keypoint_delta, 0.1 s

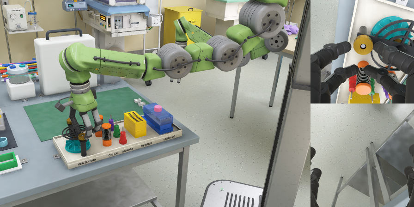R 141 583 1577, 0 100 0, -33 0 -94, 126, tips 18 -74 147, 18 74 147, -18 74 147, -18 -74 147. L -207 546 928, 6 100 5, -69 0 72, 31, tips 19 23 147, 18 -23 147, -18 -12 143, -18 10 143. Base. Camera 650, 1 43 90, 100 -3 0

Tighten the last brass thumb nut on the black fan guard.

R500500500500500500500500500 L498500502482500484499501527t499500500i500501500m500494503r500508503 B500500500
